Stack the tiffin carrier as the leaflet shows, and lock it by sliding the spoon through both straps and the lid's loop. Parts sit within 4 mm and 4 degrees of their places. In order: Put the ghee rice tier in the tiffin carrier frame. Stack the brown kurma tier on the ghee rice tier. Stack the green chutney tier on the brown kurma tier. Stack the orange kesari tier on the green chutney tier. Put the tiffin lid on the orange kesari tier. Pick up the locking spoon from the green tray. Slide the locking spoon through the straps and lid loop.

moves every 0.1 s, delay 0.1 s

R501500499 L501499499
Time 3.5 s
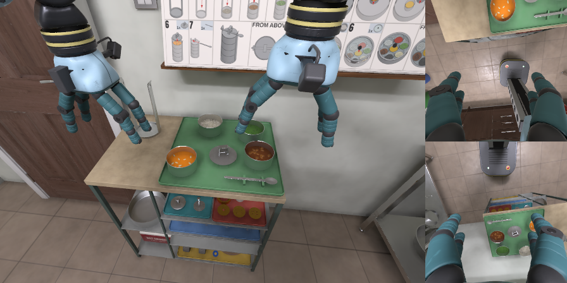C542 R529550317500600500403500525112t519434631i519566631m481566631r481434631e582509264 L451557327500600500597500475112t519566631i519434631m481434631r481566631e398511273 E514541

R501498498 L501497498
R501493498e500493501 L501492498e501493501
R500485498e500486501 L501485498e500485501
R500476499e500477501 L501477499e501477501
R501470499e499473501 L500470499e502472501
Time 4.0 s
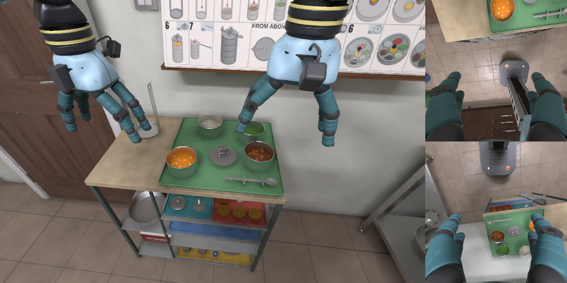C542 R529549317500600499403500525112t519434631i519566631m481566631r481434631e582508264 L452556327500600500597500475112t519566631i519434631m481434631r481566631e398511273 E514541

R501465499e498471500 L500465499e502470500
R501467498e499471500 L501466498e502470500
R501469498e499472500 L501469498e501471500
R501472498e500473501 L501472498e501472501
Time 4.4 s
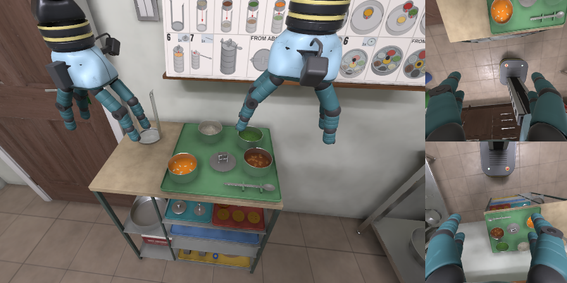C542 R529548317500600500403500525112t519434631i519566631m481566631r481434631e582508264 L451555327500600500597500475112t519566631i519434631m481434631r481566631e398511273 E514541

R501473499e500473501 L501473499e501472501
R501472499e500473501 L501472499e501472501
R501473499e500473501 L500472499e501472501
R501473498e500473501 L500472498e500472501
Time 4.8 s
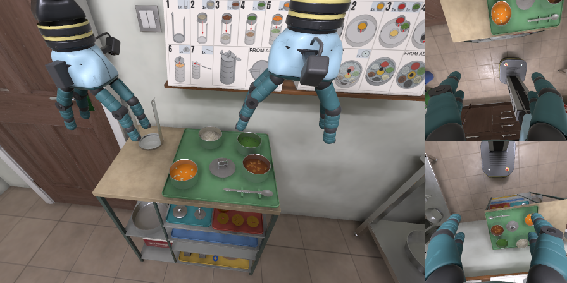C541 R529548317500600500403500525112t519434631i519566631m481566631r481434631e582508264 L452555327500600500597500475112t519566631i519434631m481434631r481566631e398511273 E514541

R500472498e500472501 L500472498e500472501
R500472498e500472501 L501472498e501471501
R501475498e501473501 L501475499e500472501
R501482498e501478501 L501482499e500477502
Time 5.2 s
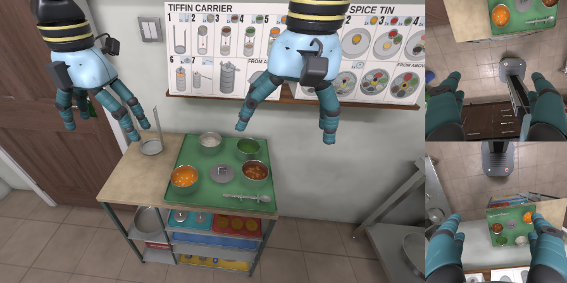C541 R529548317500600500403500525112t519434631i519566631m481566631r481434631e582508264 L451555327500600500597500475112t519566631i519434631m481434631r481566631e398511273 E514541

R501490499 L501490499
hold
R501498499
hold
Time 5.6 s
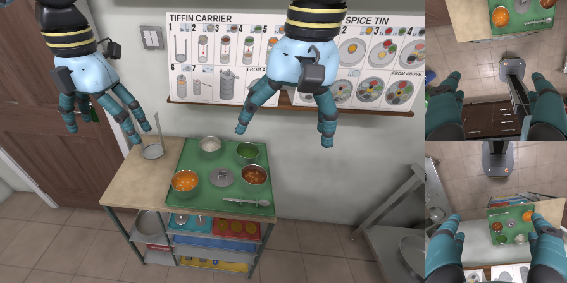C541 R529550317500600500403500525112t519434631i519566631m481566631r481434631e582509264 L451557327500600500597500475112t519566631i519434631m481434631r481566631e398511273 E514541

hold
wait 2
L499500499501501500500
L495502503502502500500
L488506508503505499500
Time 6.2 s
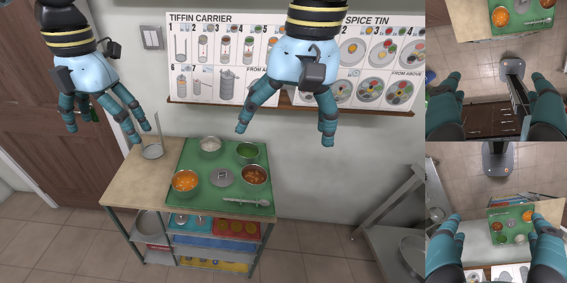C541 R529549317500600500403500525112t519434631i519566631m481566631r481434631e582509264 L451557327500600500597500475112t519566631i519434631m481434631r481566631e398511273 E514541

L480510513505508499500e483521504
L473516518506511499500e477530505
L466522523508513499500e473540506
L461529526510515499500e472548504
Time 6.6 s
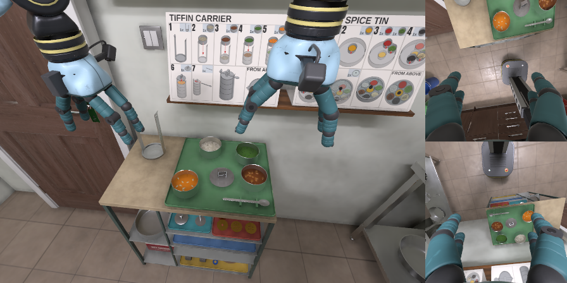C541 R529550317500600500403500525112t519434631i519566631m481566631r481434631e582509264 L446560331502600504595500468112t519566631i519434631m481434631r481566631e393517274 E514541

L458536529512517500500e471558503
L458544529513518501500e473566501
L458552529513519503500e477574500
L461559527514520505500
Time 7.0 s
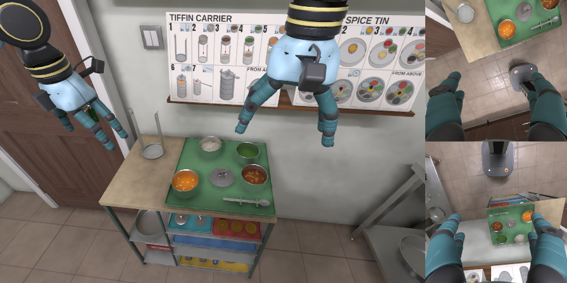C542 R529549317500600500403500525112t519434631i519566631m481566631r481434631e582509264 L433571341505599515587503451112t519566631i519434631m481434631r481566631e384535275 E514541

L465565525514521506500
L471570521514521508500e500591491
L479573517513520509500e511594488
L487573512512519511500e521593485
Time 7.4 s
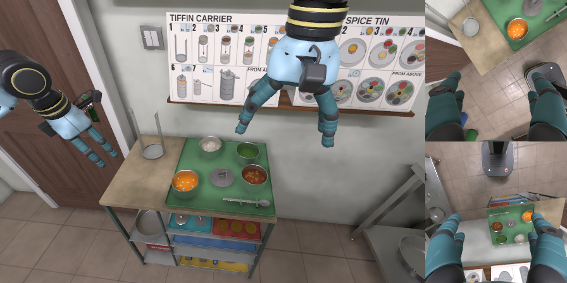C542 R529550317500600500403500525112t519434631i519566631m481566631r481434631e583509264 L421591351506596528573515433112t519566631i519434631m481434631r481566631e379563273 E514541

L495571507511517512500e532591482
L502568502509516514500e542586481
L506563499507514515500e551579482
L510557496503513516500e558570485
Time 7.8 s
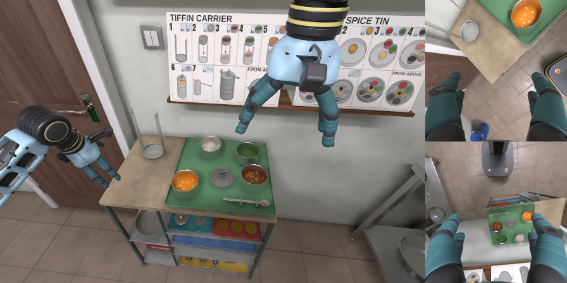C542 R529550317500600500403500525112t519434631i519566631m481566631r481434631e583509264 L417615355502592539555531423112t519566631i519434631m481434631r481566631e388593268 E514541

L515551494500513516500e563560488
L520544492497512516500e565549491
L525538491496512515500e564540493
L527530490495511513500e561531494
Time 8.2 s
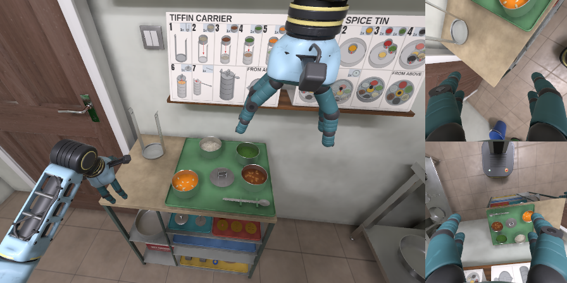C541 R529549317500600499403500525112t519434631i519566631m481566631r481434631e582509264 L420633354493591541537541416112t519566631i519434631m481434631r481566631e407614263 E514541

L528523489495510511500e555523495
L526517490495508509500e548516497
L522511491496506507500e539511498
L517507493496505505500e529507499
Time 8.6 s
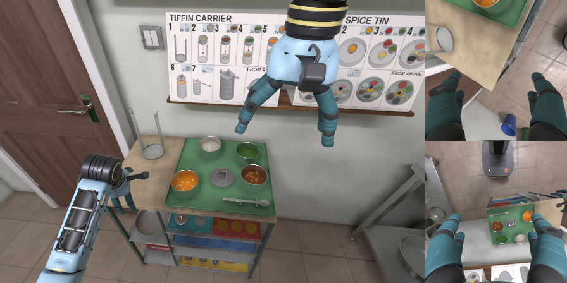C541 R529549317500600500403500525112t519434631i519566631m481566631r481434631e582509264 L428642351486592537521540411112t519566631i519434631m481434631r481566631e425623261 E514541

L511504495e518503500
Le509501501
hold
hold
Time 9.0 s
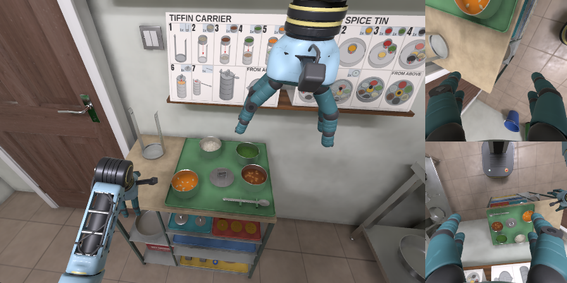C541 R529550317500600500403500525112t519434631i519566631m481566631r481434631e582509264 L432644349483592535516537409112t519566631i519434631m481434631r481566631e432624260 E514541

hold
hold
hold
L500498498
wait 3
